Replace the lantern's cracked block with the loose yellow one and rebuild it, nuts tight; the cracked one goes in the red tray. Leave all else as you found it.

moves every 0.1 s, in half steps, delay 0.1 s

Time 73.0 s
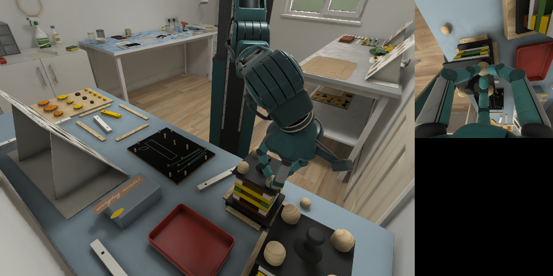C536 R540584332498599512401499487014t500484652i514508652m487508652e527529389

R501498503498604512500t500499501i500500501m499500501
R502500501498602512500
R502502501498604512500
R502502501498604512500
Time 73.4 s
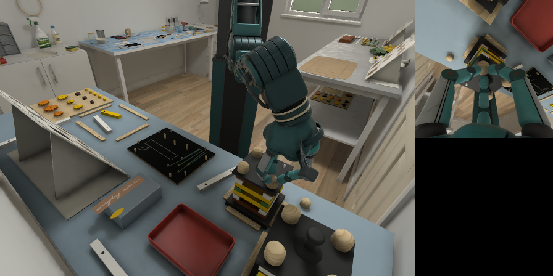C536 R540583333498599512420491559015t500485653i514508653m487508653e528539400

R500500500498596512500
R502498501499560508500
R502500501
hold
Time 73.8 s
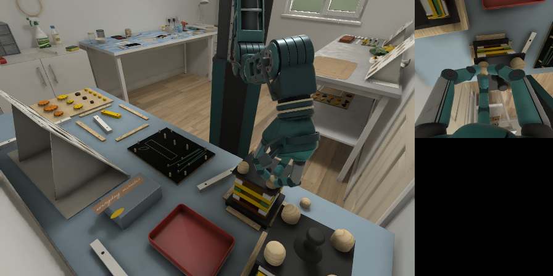C536 R541584333499599512472488595015t500484653i514508653m486508653e532543406

R500500500500500500500
R500500500
hold
R500502500
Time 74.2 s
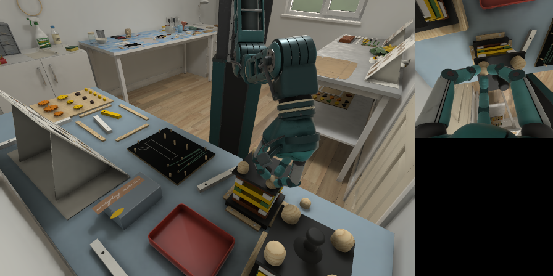C536 R541584333499599512474488596015t500484653i514508653m486508653e532543406

R499510502
R499518502500492500500
R499514502501456496500
R499510504503418491500t500500499i499500499m501499499
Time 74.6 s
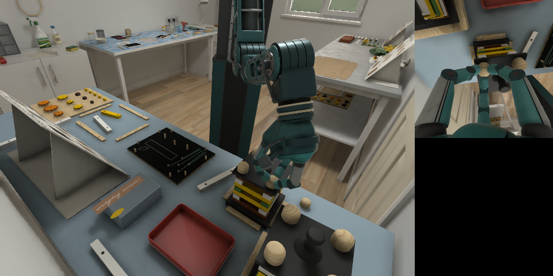C536 R541585333499599512472488595016t500484653i514508653m485508653e532543406

R497510501503400486500m502499498
R497510501503396486500t500503498i498499498m503498497
R499508502503394486500t500504499m504497497
R499506502503394486500t500506499i497498500m506497498
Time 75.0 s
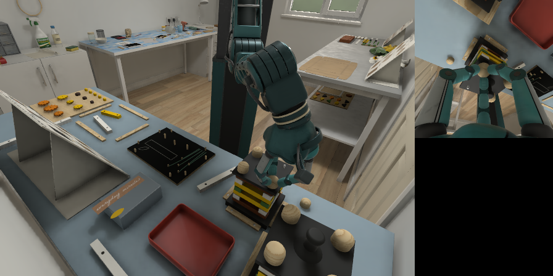C536 R541585333498599512413492548018t500483652i514508652m485509652e528540401

R497506501503394486500t500507499m507496498
R497504501503402486500
R498498499503438491500
R498490499503484499500
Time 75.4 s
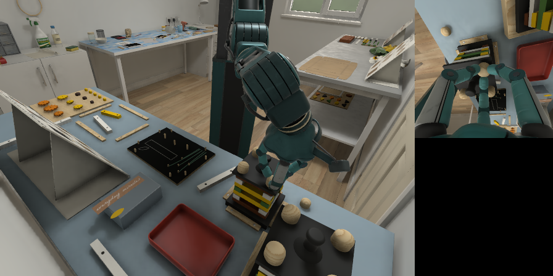C536 R541585333499599511402501478016t500484653i514508653m486508652e527529389

R499490497501538504500
R498496499498582510500t500498499i501500500m497501501
R499500502500600513500t500492500m494504502
R501500503500604513500t500490501m490506504
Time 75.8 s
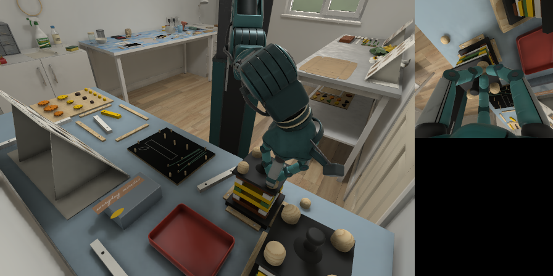C536 R540584333498599512401496515011t500487652i512507652m489507651e527532392

R502500501498604512500t500497501m497502501
R502502501497604514500t500502501m501499500
R502500501497604514500t500504500m504498499
R502502501498596512500
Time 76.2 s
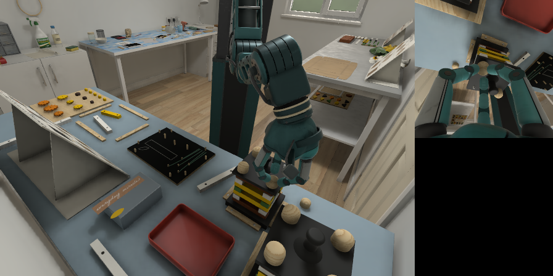C536 R540584333498599513441489580018t500482653i514508653m484509653e529541402

R502510501497560508500
R501518503499514502500
R499514502501460496500
R499510504503418491500m502499499
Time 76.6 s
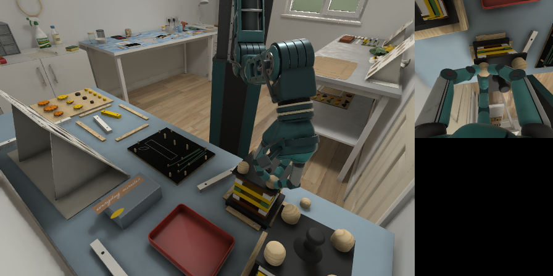C536 R541585333499599512468489594017t500484652i515508653m485509653e532543406

R499510502502398488500t500501500i498499499m503498498
R497510501503394486500t500502500m504498497
R497508501503394486500t500503500i497498499m505497497
R499508502503392486500t500504500m507496497
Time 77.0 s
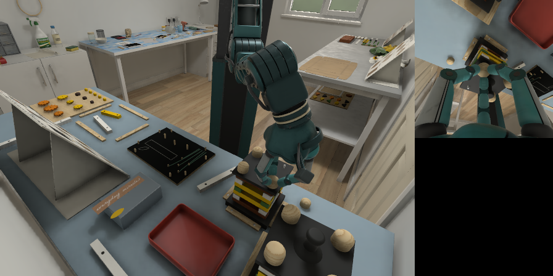C536 R541585333498599511413492549017t500483653i514508652m485509652e528540401

R499508502505394487500i497498500m508495498
R497506501505402487500
R498498499503436491500
R498490499502482494500t500502498i501500500m501500499
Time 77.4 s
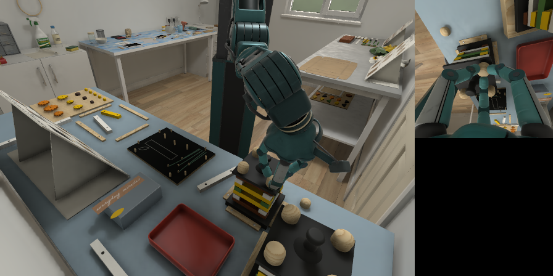C536 R541585333498599511402500479016t500483654i514508653m486508653e527529389

R500492500501538503500t500503497
R500496500499580508500t500502495
R501498503498600512500t500500498
R501498503498604512500t500499501
